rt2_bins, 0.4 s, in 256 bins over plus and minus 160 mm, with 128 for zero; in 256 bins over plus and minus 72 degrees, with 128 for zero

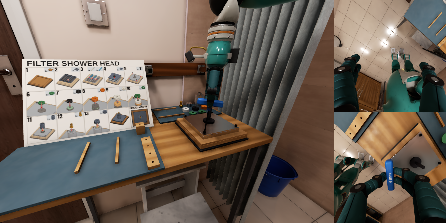R 273 -407 152, 1 1 -100, 29 -96 -1, 10, tips 0 -14 145, 12 13 146, -12 14 146. L 342 184 389, 0 0 -100, 0 -100 0, 126, tips 0 75 145, 12 -74 147, -12 -74 147. Base. Head -52 22. Camera 165 -73 252, 58 -73 -37, -78 -62 0

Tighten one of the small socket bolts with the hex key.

0 130 130 128 128 129 48 255 128 128 128 128 128 128 128 128 128 128 128 128 128 128 128 0 128 128 128 128 128 128 128 128 128 128 128 128 128 128
